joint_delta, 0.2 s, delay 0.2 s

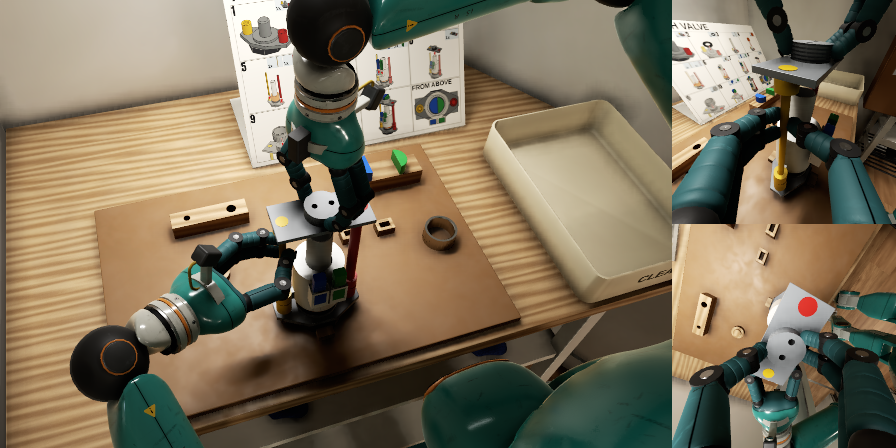R joints 107 56 -83 104 -74 85 67, 437 -112 251, -1 0 -100, -100 -5 1, 32, tips 0 -24 145, 12 25 146, -12 25 146. L joints 35 -3 2 94 -108 86 -151, 457 -64 177, 4 -98 -21, -100 -4 0, 2, tips 0 10 145, 12 -9 147, -12 -9 147. Torso joints 479. Base. Camera 145 207 770, 39 -47 -79, -72 -69 6

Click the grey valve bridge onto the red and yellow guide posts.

R488498494507485488503485t500526489i500480493m500479493 L500500500500501500500498t500480490i500517492m500516493
